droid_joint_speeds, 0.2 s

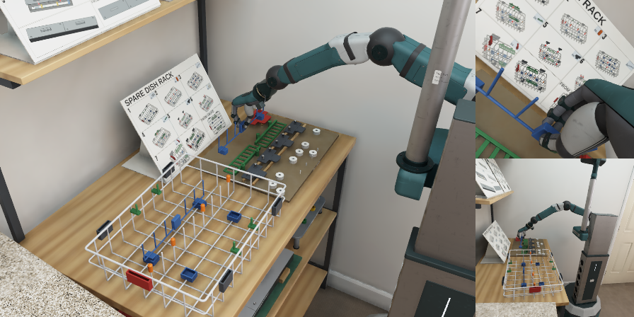R joints -83 64 61 15 0, 141 751 120, 1 4 -100, 12 99 4, 7, tips 15 35 124, 24 56 125, 7 57 125. Torso joints 752. Base. Camera -1135 130 998, 73 36 -58, 45 -89 0

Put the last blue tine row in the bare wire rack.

[0.03, -0.66, 0.95, -0.52, 0.01, 1.00, 0.000, 0.000, 0.000, 0.000, 0.000, 0.000, 0.000, 0.000, 0.000, -0.001, 0.000, 0.000, 0.00]
